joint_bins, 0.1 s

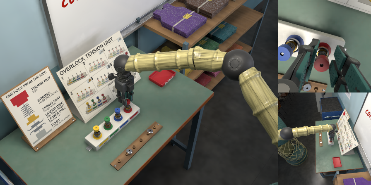R joints 116 6 46 64 -46 -69 25, 921 25 113, 0 1 -100, 25 -97 0, 30. Torso joints 587. Camera 32 509 1291, 56 -36 -75, -55 -84 -1

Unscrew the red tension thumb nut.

128 128 128 129 128 128 128 68 128
